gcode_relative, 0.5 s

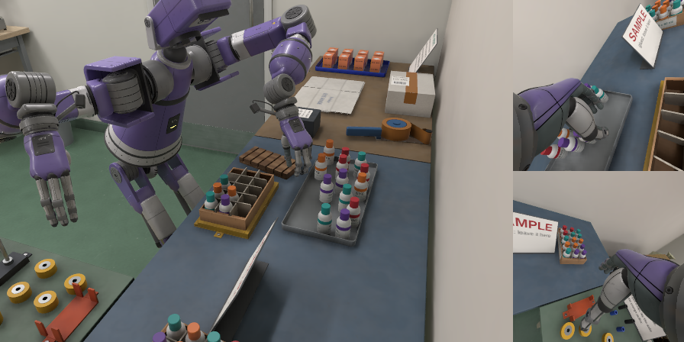R 330 -540 273, 0 0 -100, 86 -50 0, 96, tips 15 -12 123, 21 106 124, 4 106 125, -13 107 122. L 517 9 136, 1 1 -100, -90 43 -1, 37, tips 14 -20 124, 24 -73 126, 6 -72 125, -10 -40 66. Base. Camera 1018 -839 741, -51 68 -53, 81 59 -2

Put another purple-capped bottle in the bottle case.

T2 G91 G1 X61.2 Y67.9 Z-8.2 A-0.4 B0.5 C0.1 S37.1
